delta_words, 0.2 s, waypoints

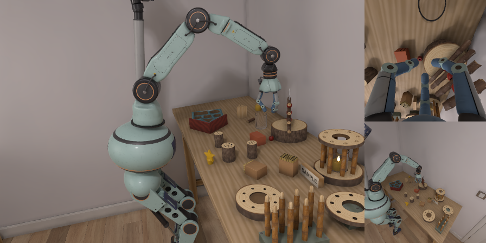R 364 441 1197, 0 100 0, 96 0 -28, 32, tips 0 -25 147, 21 12 146, -21 12 146. Base. Camera 584, -4 35 93, 99 12 0

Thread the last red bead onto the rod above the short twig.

R left 16 down 35 away 7 tipaway 0 open 1t500500500i500500500m500500500 B500500500
